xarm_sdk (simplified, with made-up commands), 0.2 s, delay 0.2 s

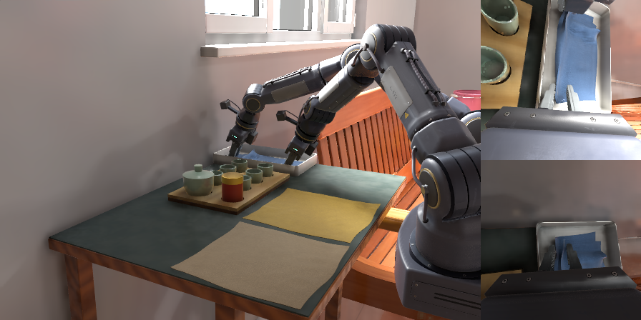R 751 -235 31, 45 -22 -87, 0 -97 24, 22. L 558 -233 30, 51 -29 -81, 0 -94 34, 22. Base. Camera 31 1024 411, 47 -84 -27, -87 -49 0
right.set_servo_cartesian([751.5, -235.2, 31.3, 164.3, -26.0, 7.1])
right.set_gripper_position(169)
left.set_servo_cartesian([558.1, -232.8, 30.3, 157.0, -28.5, 11.6])
left.set_gripper_position(171)
base.move(0.0, 0.0, 0.0)

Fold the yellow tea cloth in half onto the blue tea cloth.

right.set_servo_cartesian([742.3, -230.4, 49.5, 164.2, -26.1, 7.2])
left.set_servo_cartesian([547.0, -226.6, 47.5, 156.9, -28.6, 11.7])
